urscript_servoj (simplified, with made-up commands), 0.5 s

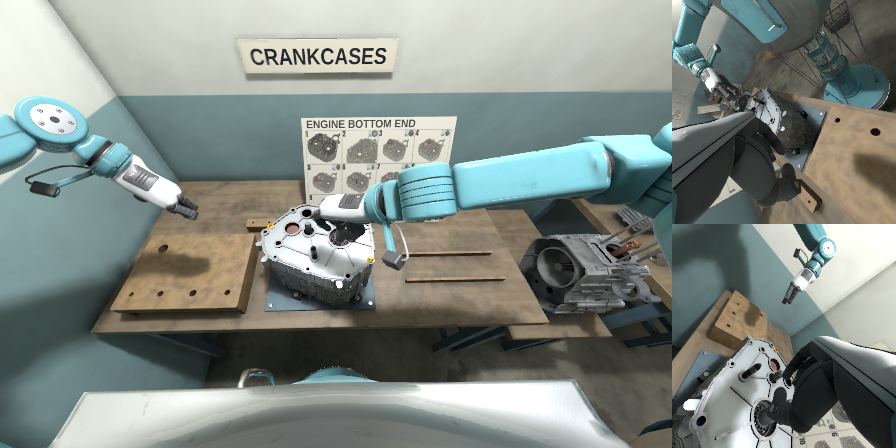R joints 95 37 -103 127 46 -44 43, 398 -5 267, 17 10 -98, 43 89 17, 7, tips 17 31 106, 18 63 108, 7 43 74. L joints 96 68 -96 94 119 -72 -94, 454 331 271, 26 6 -96, 32 94 14, 8, tips 17 -31 107, 18 -64 108, 6 -44 74. Torso joints 364. Base. Camera 124 -2 653, 61 -1 -79, -2 -100 0
right: servoj([1.6514, 0.6407, -1.7964, 2.2109, 0.8101, -0.7611, 0.7569])
right: rq_move(236)
right: set_thumb([0.017, 0.031, 0.106])
right: set_index([0.018, 0.063, 0.108])
right: set_middle([0.007, 0.043, 0.074])
left: servoj([1.6719, 1.1867, -1.6770, 1.6451, 2.0756, -1.2485, -1.6406])
left: rq_move(234)
left: set_thumb([0.017, -0.031, 0.107])
left: set_index([0.018, -0.064, 0.108])
left: set_middle([0.006, -0.044, 0.074])
set_torso([0.364])
set_base([0.000, 0.000, 0.0000])

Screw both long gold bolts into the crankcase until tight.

right: servoj([1.8654, 0.6941, -2.0614, 2.1033, 1.5191, -0.4798, -0.1100])
right: rq_move(235)
right: set_index([0.018, 0.064, 0.109])
left: servoj([1.6656, 1.1834, -1.6801, 1.6413, 2.0743, -1.2428, -1.6442])
left: set_index([0.017, -0.064, 0.108])
left: set_middle([0.006, -0.043, 0.075])
set_torso([0.367])
